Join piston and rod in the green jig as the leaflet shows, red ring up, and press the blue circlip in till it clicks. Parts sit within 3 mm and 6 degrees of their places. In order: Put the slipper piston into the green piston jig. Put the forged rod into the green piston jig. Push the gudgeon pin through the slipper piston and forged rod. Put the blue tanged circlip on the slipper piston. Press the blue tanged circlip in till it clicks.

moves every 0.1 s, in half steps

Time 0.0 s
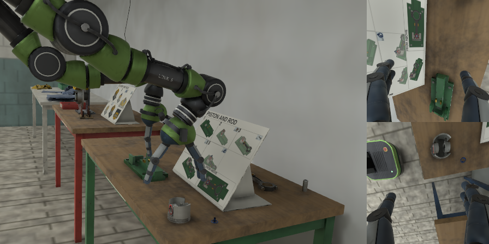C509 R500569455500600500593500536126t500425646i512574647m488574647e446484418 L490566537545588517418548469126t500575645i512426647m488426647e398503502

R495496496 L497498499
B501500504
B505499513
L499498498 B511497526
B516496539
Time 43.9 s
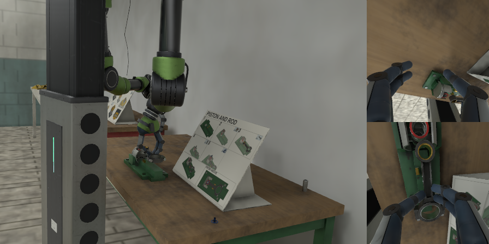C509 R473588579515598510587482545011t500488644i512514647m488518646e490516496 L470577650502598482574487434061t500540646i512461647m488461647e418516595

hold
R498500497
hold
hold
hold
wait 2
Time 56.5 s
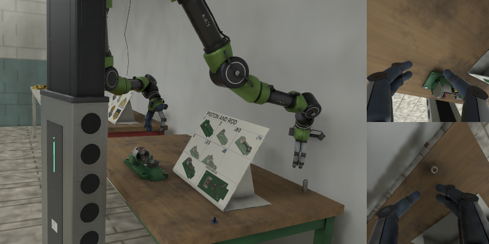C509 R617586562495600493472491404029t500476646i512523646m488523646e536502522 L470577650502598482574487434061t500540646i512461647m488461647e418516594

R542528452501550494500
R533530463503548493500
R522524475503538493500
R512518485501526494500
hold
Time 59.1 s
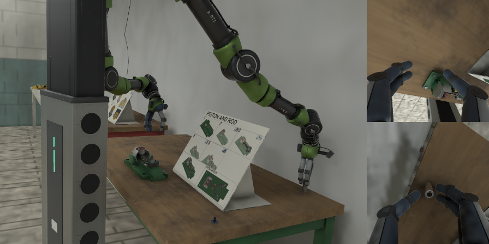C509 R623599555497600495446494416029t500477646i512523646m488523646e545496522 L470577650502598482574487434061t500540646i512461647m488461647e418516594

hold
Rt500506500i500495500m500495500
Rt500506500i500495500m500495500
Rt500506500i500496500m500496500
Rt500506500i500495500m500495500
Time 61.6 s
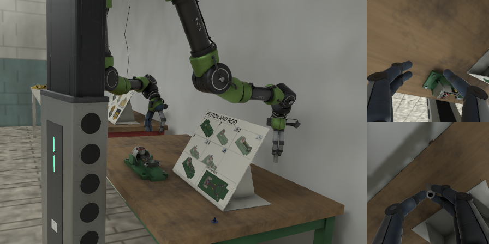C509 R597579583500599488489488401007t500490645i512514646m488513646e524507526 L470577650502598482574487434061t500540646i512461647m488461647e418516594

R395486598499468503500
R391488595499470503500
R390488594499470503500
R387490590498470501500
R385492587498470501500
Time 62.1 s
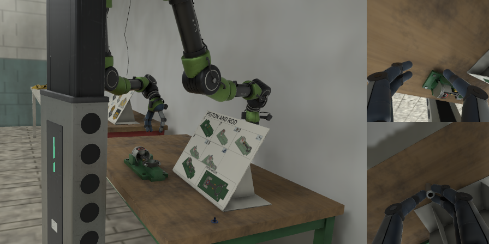C509 R575577603502599487512487402007t500490645i512514646m488513646e516509531 L470577650502598482574487434061t500540646i512461647m488461647e418516594

R385492583501470502500
R382490579501470502500
R379490574501470502500
R374490571501470502500
R371490563501470502500
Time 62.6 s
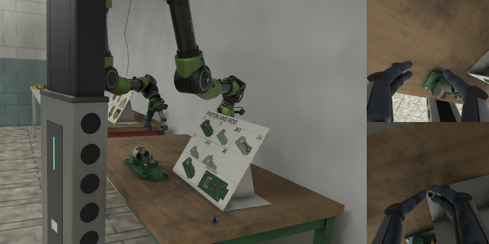C509 R550575619504599488533487406007t500490645i512514646m488513646e509509536 L470577650502598482574487434061t500540646i512461647m488461647e418516594

R368488555501470502500
R364488541501470502500
R362488528502470503500
R359486509502468503500
R359484491502468503500
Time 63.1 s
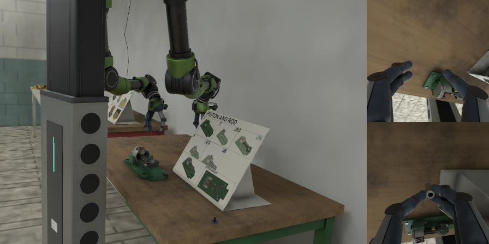C509 R522573626506599490553488416007t500490645i512514646m488513646e500511536 L470577650502598482574487434061t500540646i512461647m488461647e418516594

R361484476502468503500
R362484463503470505500
R363484455503470505500
R364486449503470505500
R366488448503470505500
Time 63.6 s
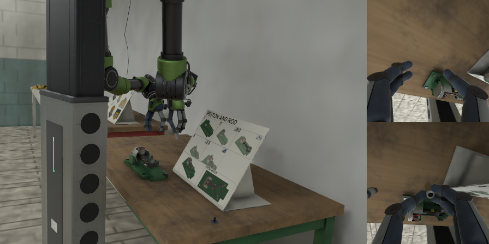C509 R493570619506600493570491429007t500490645i512514646m488513646e492514525 L470577650502598482574487434061t500540646i512461647m488461647e418516594

R366490448502470503500
R368500444502468503500
R372510442502466503500
R380524444502462503500
R393534449502458503500
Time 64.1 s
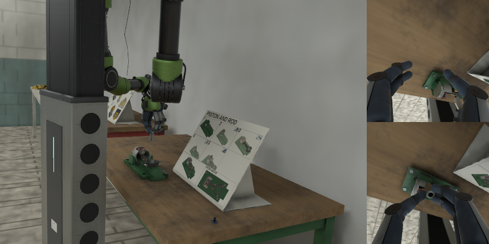C509 R467572608506600496585493448007t500490645i512514646m488513646e488516515 L470577650502598482574487434061t500540646i512461647m488461647e418516595

R422534463502464503500
R454528475501476502500
R481516486501488502500t500510496
hold
R498502497499498503500
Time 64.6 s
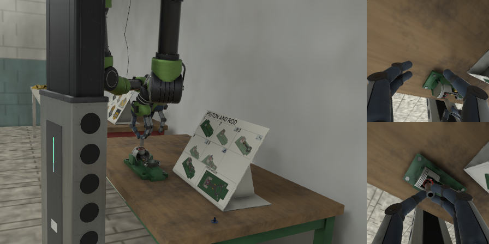C509 R459576604506600498592494461007t500490645i512514646m488513646e487516513 L470577650502598482574487434061t500540646i512461647m488461647e418516595

hold
hold
hold
R501506497501500497500
R499514498499500496500
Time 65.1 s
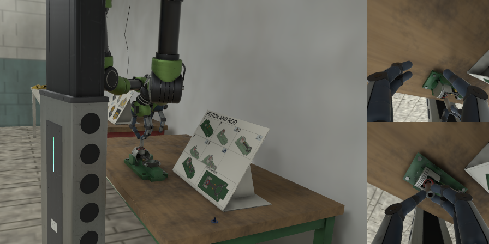C509 R459577604505600498592494461007t500489645i512514646m488513646e487516513 L470577650502598482574487434061t500540646i512461647m488461647e418516595

R498520497498500494500
R499520498
R499516498
R501514497
R498512497
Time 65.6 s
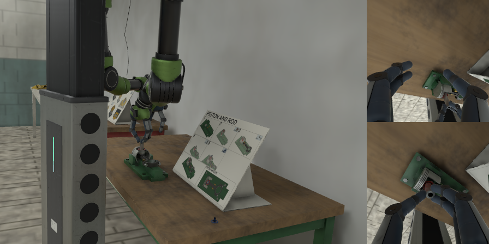C509 R459581604508600497592492461007t500489645i512514646m488513646e487516515 L470577650502598482574487434061t500540646i512461647m488461647e418516595

R499514496
R501516497
R501520497
R499520498
R499520498
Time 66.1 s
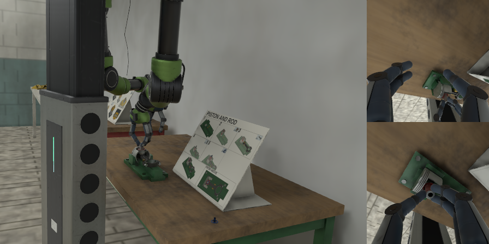C509 R459585604508600497592492461007t500489645i512514646m488513646e487516515 L470577650502598482574487434061t500540646i512461647m488461647e418516595

R499514498
hold
hold
Rt500505499i500491497m500494498
hold
Rt500506498
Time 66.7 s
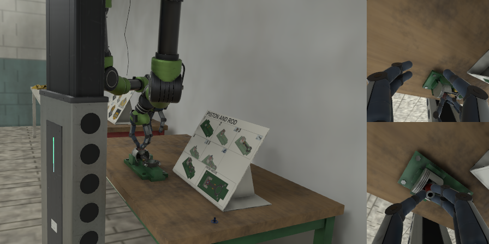C509 R459586604507600497592492461007t500489645i512514646m488513646e487516515 L470577650502598482574487434061t500540646i512461647m488461647e418516595

Rt500503499i500496499m500497499
Rt500500499i500500499m500499500
Rt500498500i500501500m500501500
Rt500497500i500502500m500502500
Rt500495501i500503500m500503500
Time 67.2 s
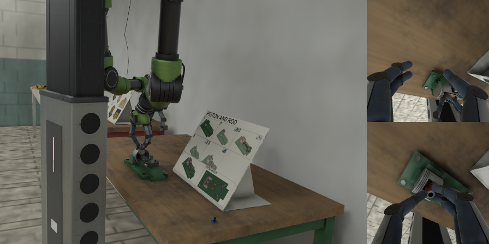C509 R459586604508600497592492461010t500489645i512516647m488515647e487516515 L470577650502598482574487434061t500540646i512461647m488461647e418516595

Rt500490501i500506500m500506500
Rt500488501i500506500m500506500
Rt500487501i500502500m500503500
Rt500487502i500499500
Rt500488503
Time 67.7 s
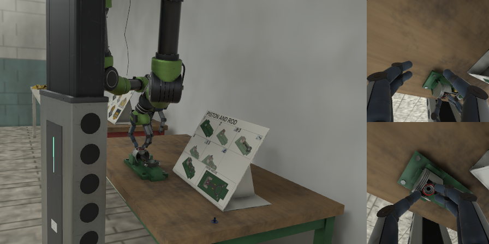C509 R459586604507600497592492461028t500476645i512521647m488520647e487516515 L470577650502598482574487434061t500540646i512461647m488461647e418516595

R499496498t500498501
R501490497t500502500
R501480497t500504500
R501472497t500503500
R499464496t500502500
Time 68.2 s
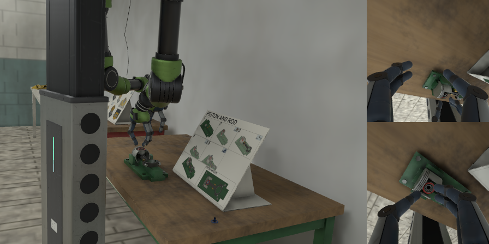C509 R459583604508600497592492461026t500478646i512520647m488520647e487516515 L470577650502598482574487434061t500540646i512461647m488461647e418516595

R499462496
R499468496t500501500
hold
R499492498
hold
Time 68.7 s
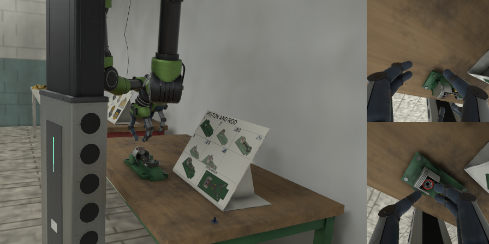C509 R459578604508600497592492461024t500479646i512520647m488520647e487516514 L470577650502598482574487434061t500540646i512461647m488461647e418516595

hold
hold
hold
R502500496
hold
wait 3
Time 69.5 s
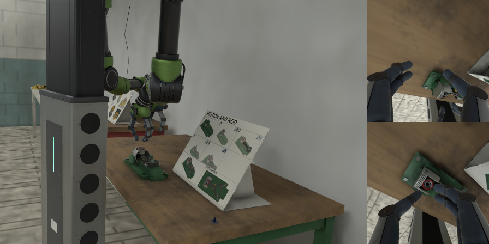C509 R459578604508600497592492461024t500479646i512520647m488520647e487516514 L470577650502598482574487434061t500540646i512461647m488461647e418516595

R538488474498512501500t500503499i500498499m500498499
R577476450497522502500t500507498i500495499m500495499
R607466430496530505500t500503499i500498500m500498500
R616462422494534506500t500505498i500496499m500496499
R617460416494536506500t500497501i500501501m500501501
